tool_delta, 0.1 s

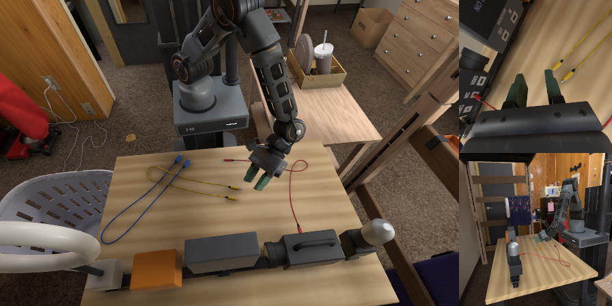R 77 563 309, -52 61 -60, -64 19 74, 34. Base. Camera 667, 0 80 60, 100 0 0

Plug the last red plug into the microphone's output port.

R489550499475504512500 B500500500
